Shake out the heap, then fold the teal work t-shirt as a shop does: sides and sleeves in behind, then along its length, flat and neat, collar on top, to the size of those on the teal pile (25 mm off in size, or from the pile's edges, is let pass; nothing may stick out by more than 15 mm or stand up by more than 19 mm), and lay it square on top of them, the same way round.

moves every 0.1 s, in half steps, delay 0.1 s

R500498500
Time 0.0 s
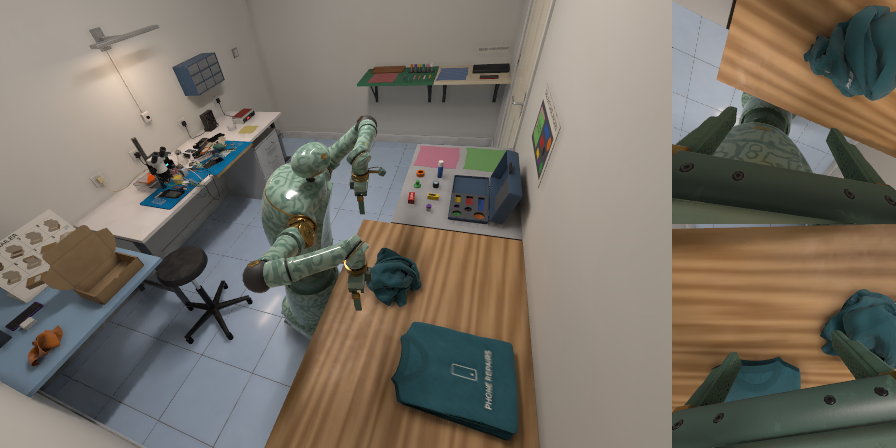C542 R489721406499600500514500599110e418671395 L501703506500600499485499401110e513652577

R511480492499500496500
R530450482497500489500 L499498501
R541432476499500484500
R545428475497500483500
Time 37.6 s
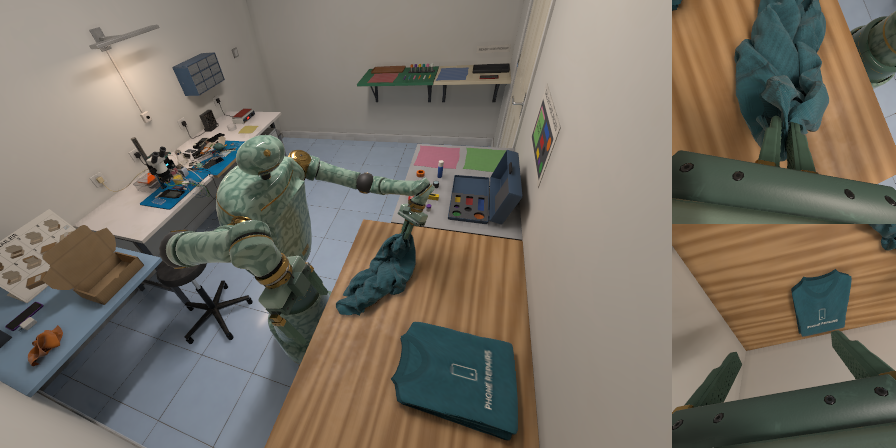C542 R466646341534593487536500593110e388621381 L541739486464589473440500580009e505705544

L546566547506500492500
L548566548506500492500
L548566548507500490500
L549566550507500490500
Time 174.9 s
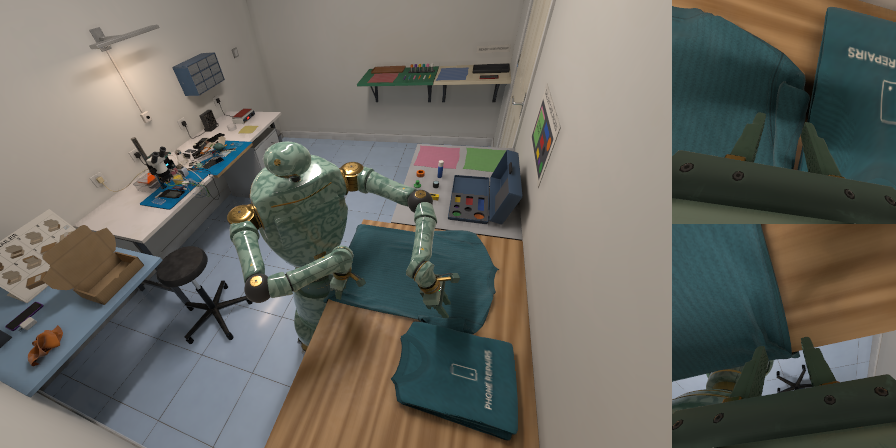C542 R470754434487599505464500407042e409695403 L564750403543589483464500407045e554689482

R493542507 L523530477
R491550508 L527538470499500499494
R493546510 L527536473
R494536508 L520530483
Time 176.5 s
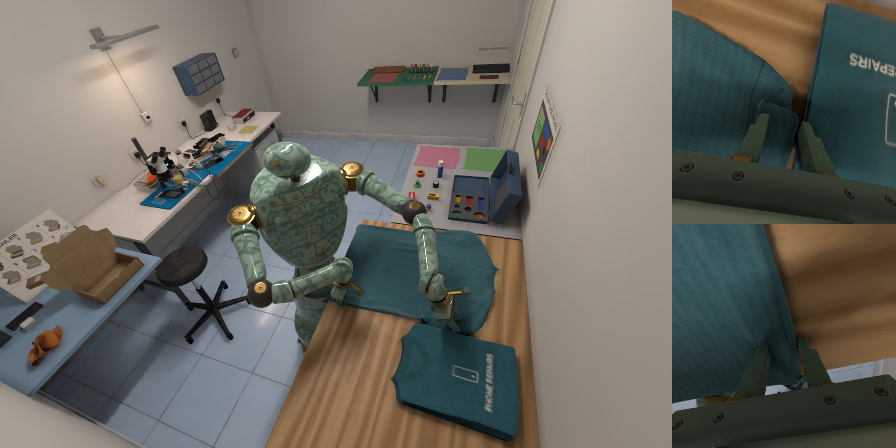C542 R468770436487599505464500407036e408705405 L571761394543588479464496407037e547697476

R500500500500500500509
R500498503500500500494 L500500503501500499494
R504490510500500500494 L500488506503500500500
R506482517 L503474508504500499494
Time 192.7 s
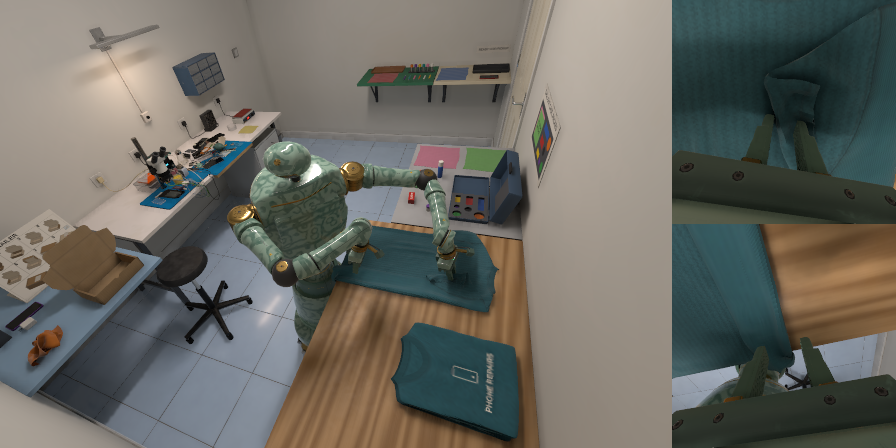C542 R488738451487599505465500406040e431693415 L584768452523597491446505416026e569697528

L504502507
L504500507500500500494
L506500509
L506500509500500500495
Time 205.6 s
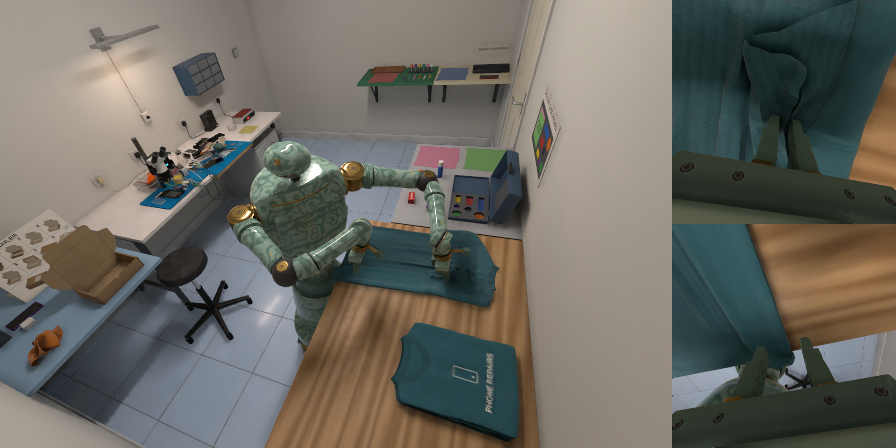C542 R489738451487599505465500406040e431693415 L578768450519598492464500407009e569697525

L500500503500500500497
hold
L499498501500500500497
hold
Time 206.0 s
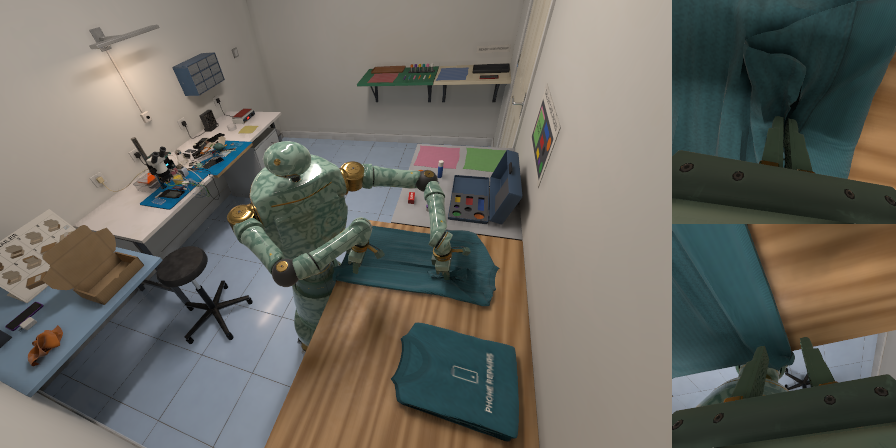C542 R489738451487599505465500406040e431693415 L579768450519598492464500407003e569697525

hold
L500500500500500500504
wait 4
L501488507
L504476513
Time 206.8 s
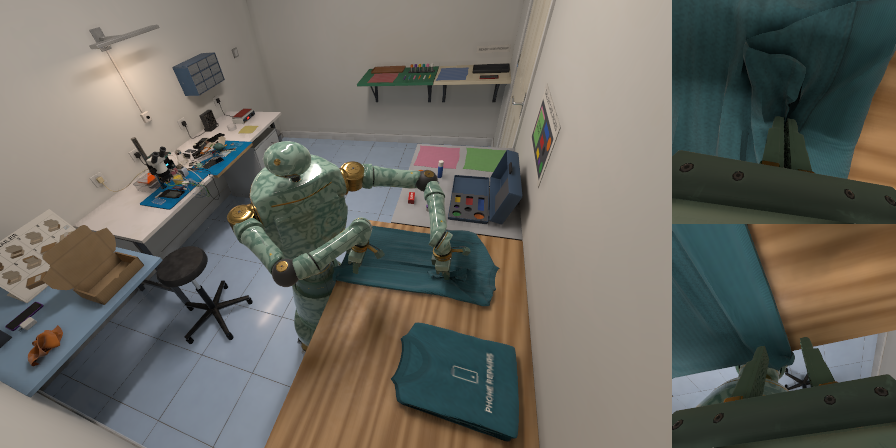C542 R489738451487599505465500406040e431693415 L579768450519598492464500407003e569697526

L506472514
L504474513499500501500
L504484513489500506500
L504496513480502508500
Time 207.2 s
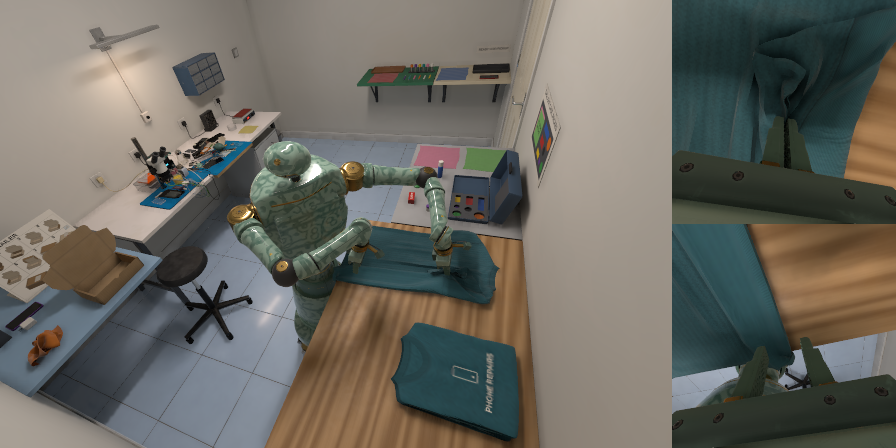C542 R489738451487599505465500406040e431693415 L580762453518598491464498407003e570695531

L504500516476504510500
L503500514473502510500
L503498511472502511500
L504498513473504513500
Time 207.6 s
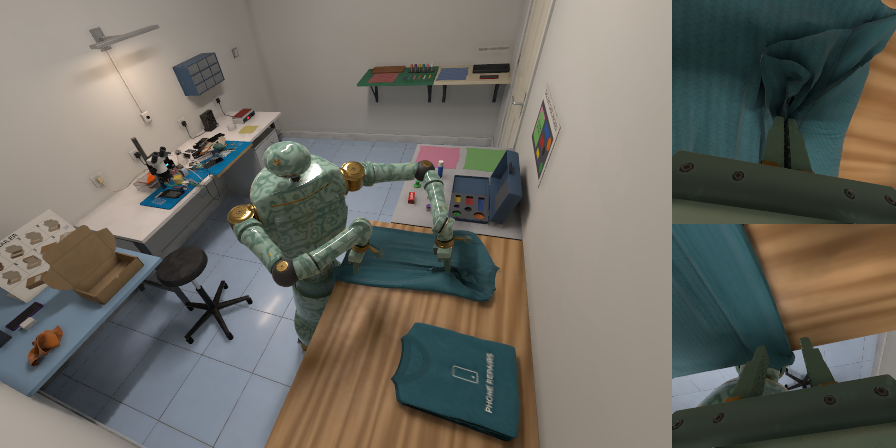C542 R489738451487599505465500406040e431693415 L581762456511595472463478410003e569693543

L504498513474504511500
L504498513476502510500
L506502514486500506500
L506508514
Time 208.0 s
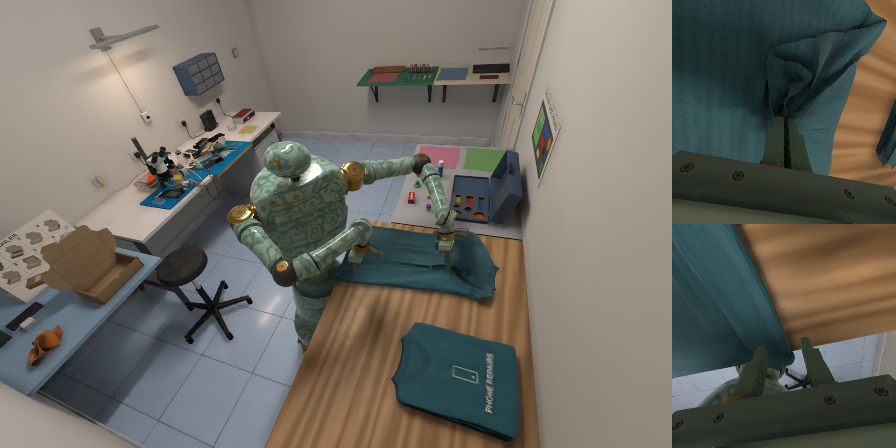C542 R489738451487599505465500406040e431693415 L582762459503589455463459416003e567691552

L504510516499500501500
L504510513
L503506508
hold
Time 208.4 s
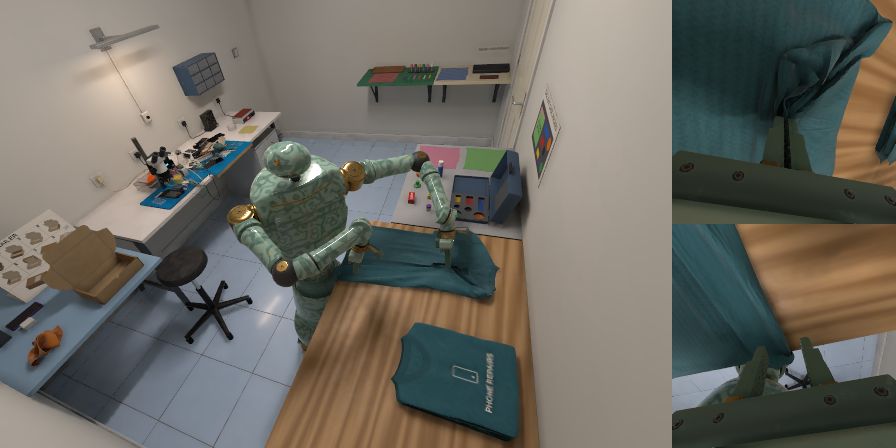C542 R489738451487599505465500406040e431693415 L583764462502589454464458417003e567690553

hold
hold
hold
L499498501500500500510
L501498504501500499508
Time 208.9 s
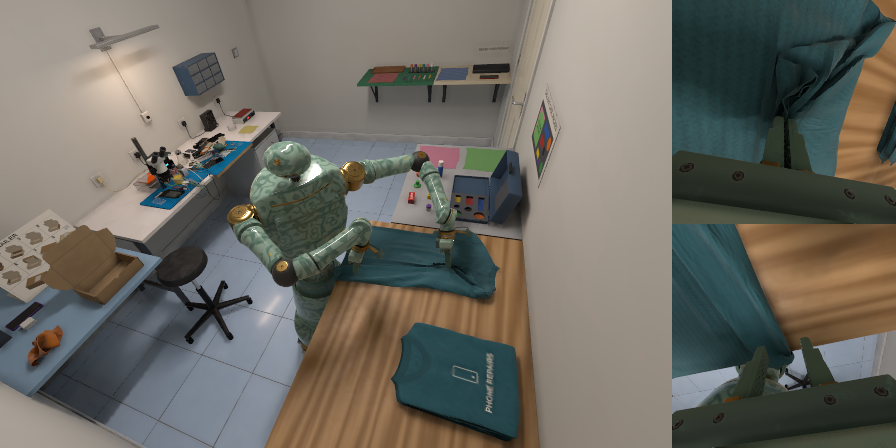C542 R489738451487599505465500406040e431693415 L583765462502589454464458417004e567690553

L503498508500500497510
L503498511
L503500514
L507498521
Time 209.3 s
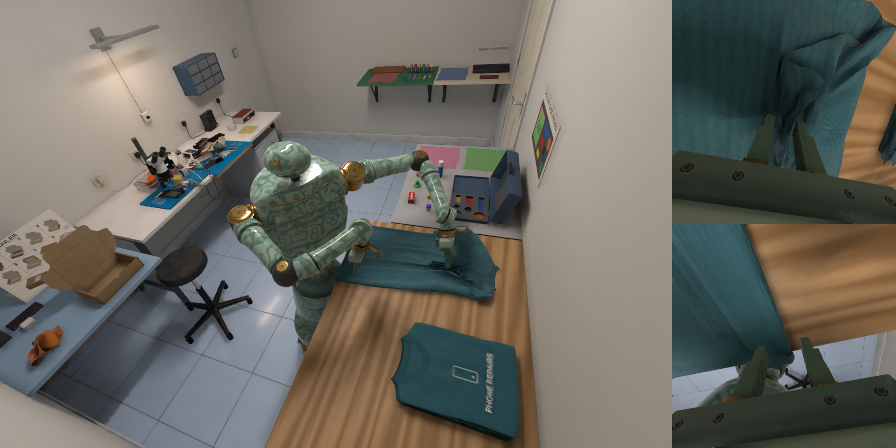C542 R489738451487599505465500406040e431693415 L584764464503589454463458417024e566689555

L510496530
L511494534
L510490533
L506472520
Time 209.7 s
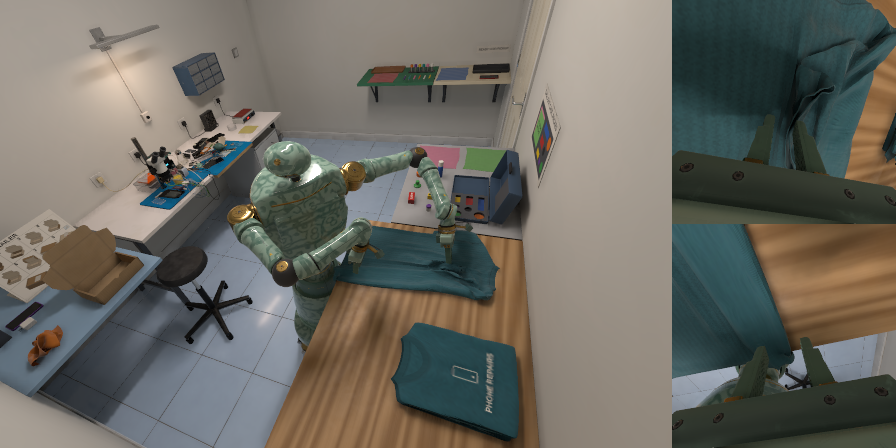C542 R489738451487599505465500406040e431693415 L586764470503589454463458417024e565686560

L503452506
L500444500
L499448499503502500507
L496466490504512499500
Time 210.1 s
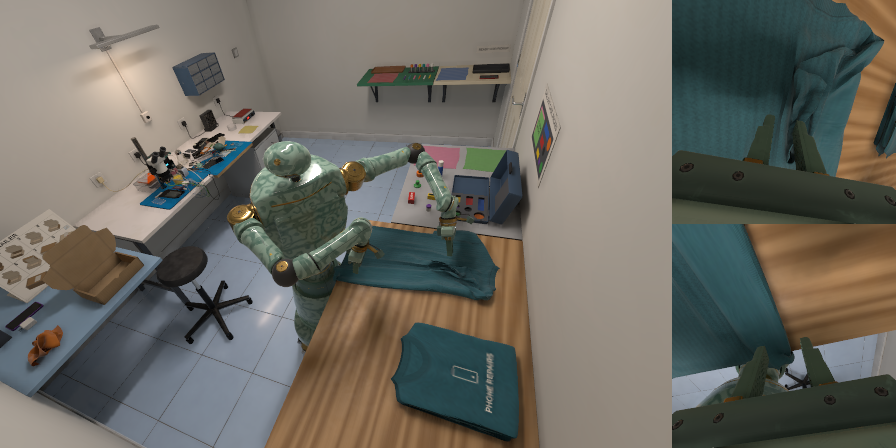C542 R489738451487599505465500406040e431693415 L586754472503589454463459417024e563684563

L492486480506524494507
L490496479507530493500
L489496480507532493507
L489496480507530493500
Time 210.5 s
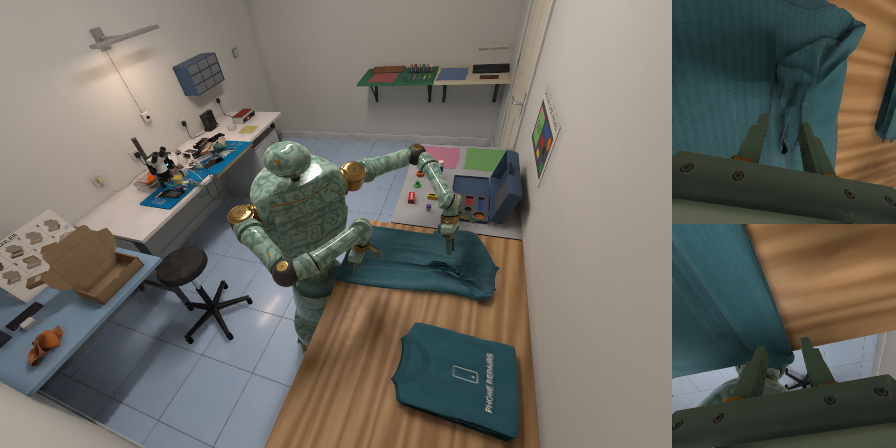C542 R489738451487599505465500406040e431693415 L585751468499591459447464423044e565686558

L490496479509530492506
L490496479510530493500
L492496480509530494507
L492496480507532493500
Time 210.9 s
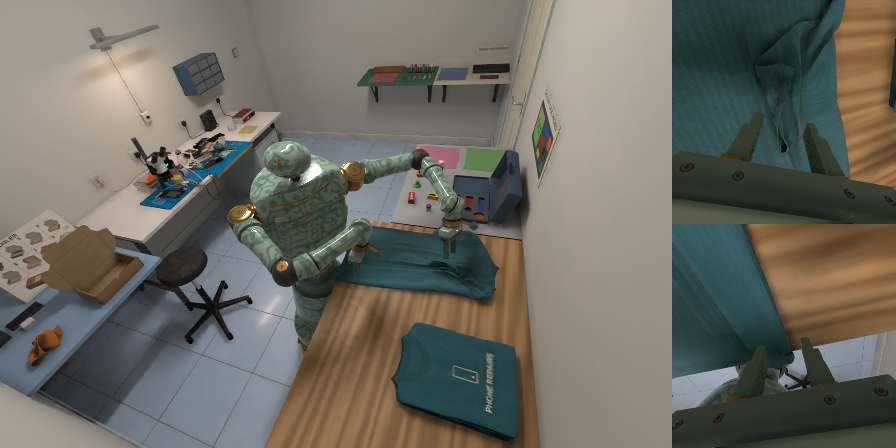C542 R489738451487599505465500406040e431693415 L583750463495594466428473436057e568689551

L492494480507530493507
L489496480507530493500
L489496480507530493506e507502462
L492496480507530493500
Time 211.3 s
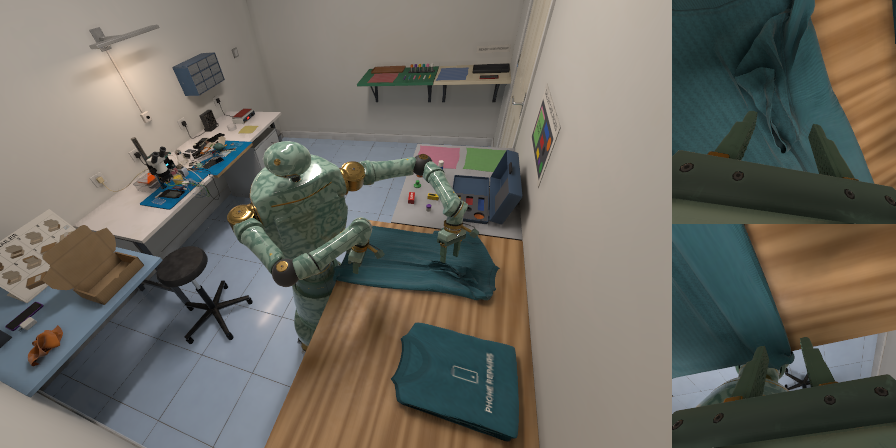C542 R489738451487599505465500406040e431693415 L581749459492596472414480454070e569691543

L492494480509530492507
L490496482510530493500
L492496480509530494506
L492496480507530493500
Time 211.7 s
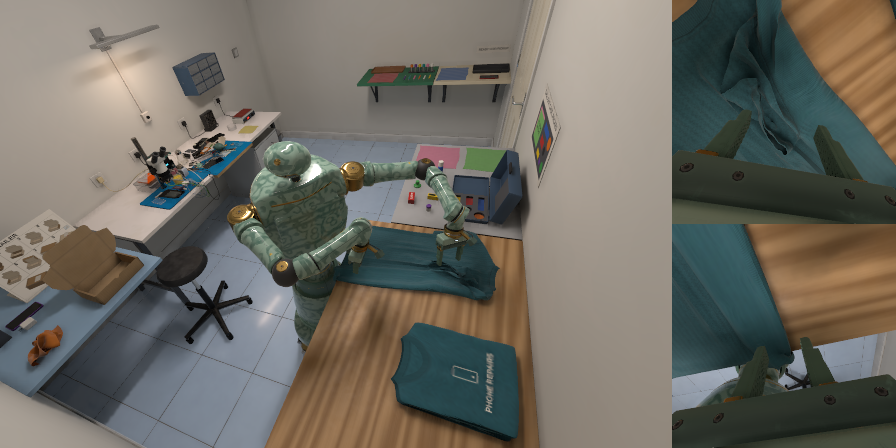C542 R489738451487599505465500406040e431693415 L579748454492598481404487474083e570692535

L492496480507530493507
L492496480507530493500
L492494480507530493507
L494494480507530493500
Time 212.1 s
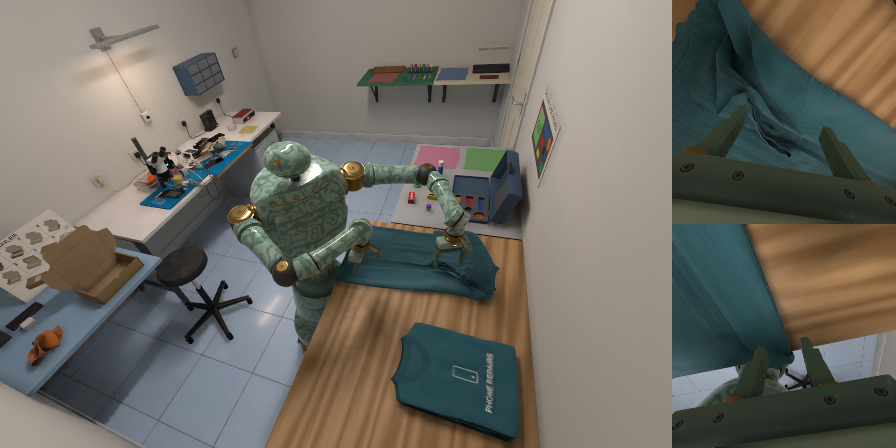C542 R489738451487599505465500406040e431693415 L577748450493599488400493496097e570693527

L493496479509530492506
L492496480509530492500
L492494480507532493507
L492494480509532494500
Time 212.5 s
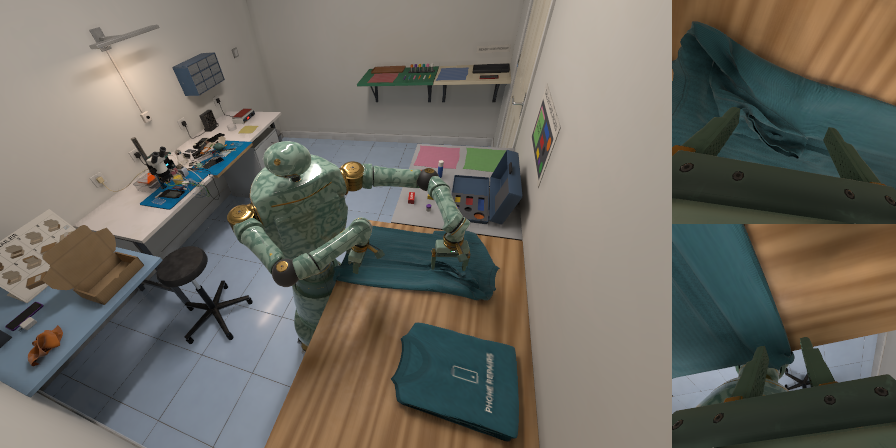C542 R489738451487599505465500406040e431693415 L576747445497600496402498520110e569693519

L493496482509528494500
L497496489504516496500
hold
hold
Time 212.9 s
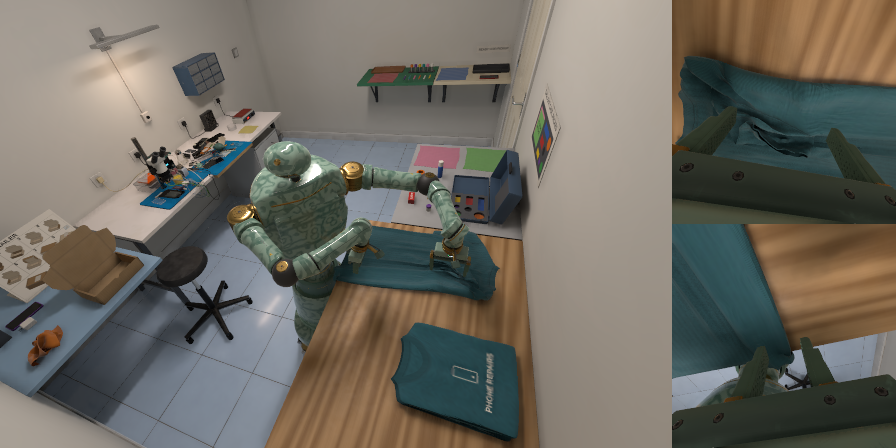C542 R489738451487599505465500406040e431693415 L575746442500600500407500536110e568693514

hold
L499536487
L497572475
L496586470499500499500
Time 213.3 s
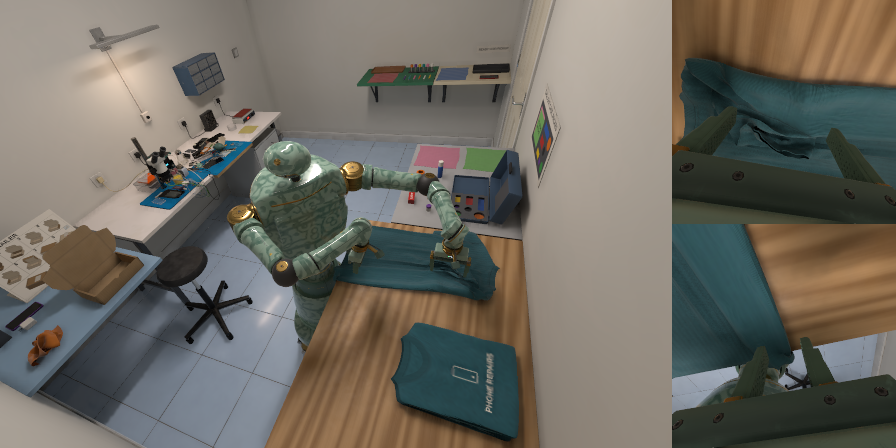C542 R488738451487599505465500406040e431693415 L574752440500600500407500536110e567697511

L497580472
L497554483
L497526494
L499514501
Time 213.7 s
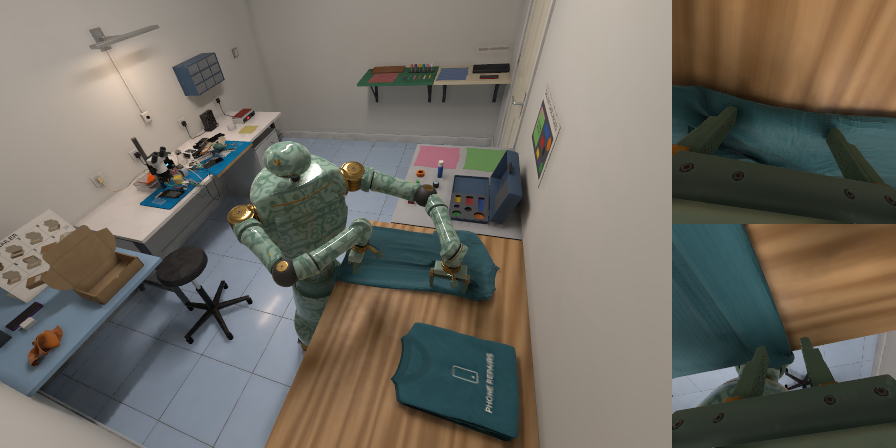C542 R489738451487599505465500406040e431693415 L574766435500600500407500536110e564703506

L499514501
L500514500
L500512500
L499508501
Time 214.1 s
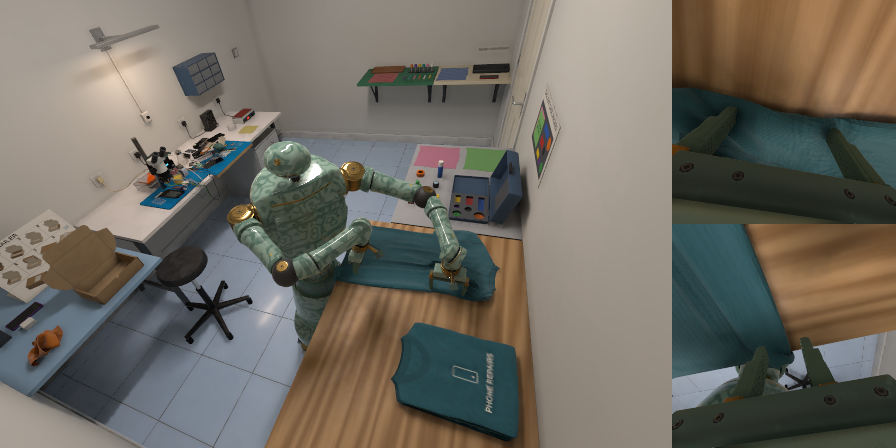C542 R489738451487599505465500406040e431693415 L574769435501600500407501536110e564704506

hold
hold
L497504494
L494504489
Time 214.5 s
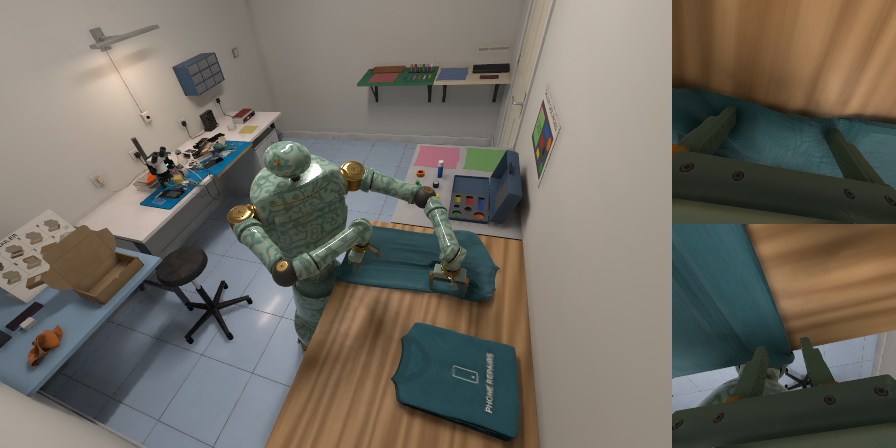C542 R489738451487599505465500406040e431693415 L574769435501600500406501535110e564704506

L494506486
L493504484
L493504484
L494504483
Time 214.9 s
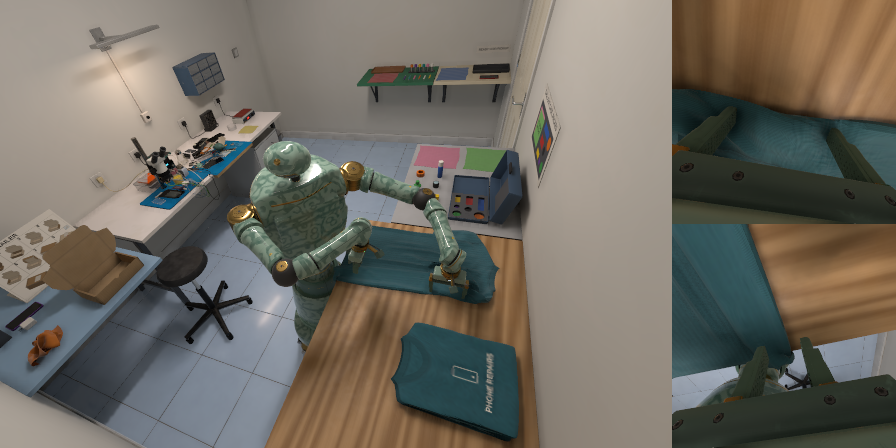C542 R488738451487599505465500406040e431693415 L573769432501600500407501535110e562705503

L493504482
L493504484
L493504484
L492504483
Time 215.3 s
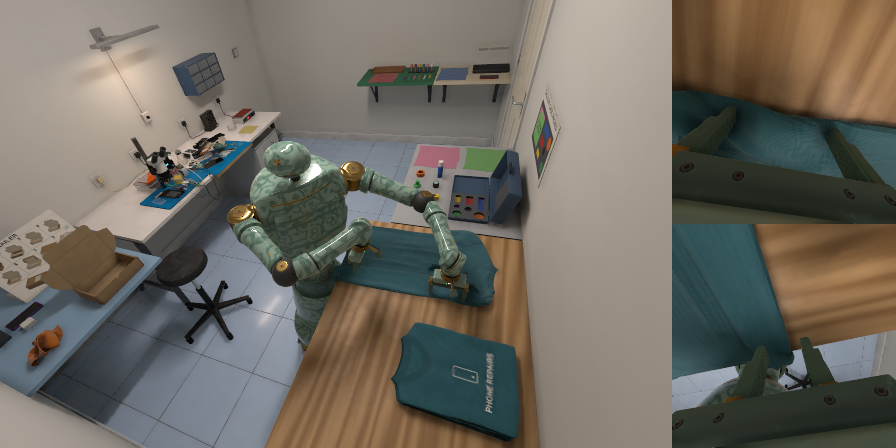C542 R488738451487599505465500406040e431693415 L572769428501600500407501535110e561705499

L493504482
L493500484
L494482491
L497464497
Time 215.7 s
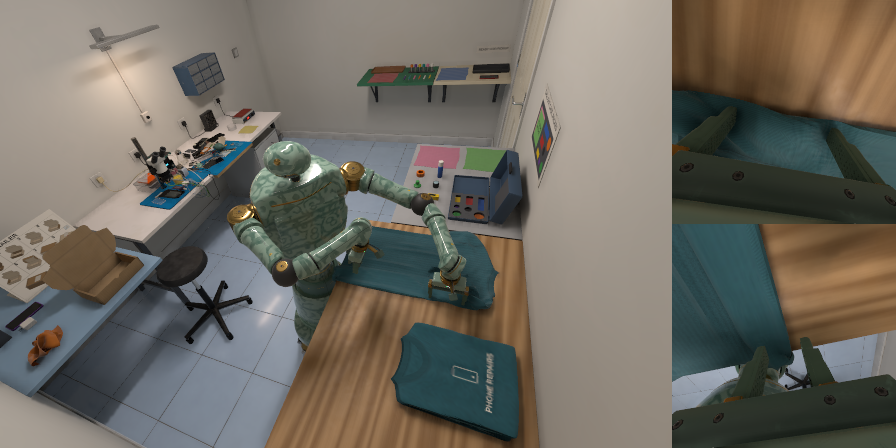C542 R489738451487599505465500406040e431693415 L571768425501600500407501535110e559704496

L500450500e508470503
L501446504
L507434521
L513424541
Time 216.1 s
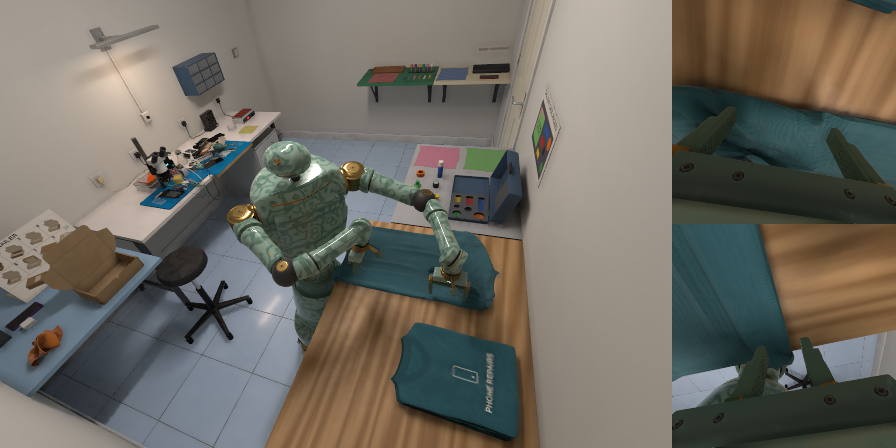C542 R488738451487599505465500406040e431693415 L571758425501600500407501536110e562698499

L517416551
L517416554
L517416551
L515422547
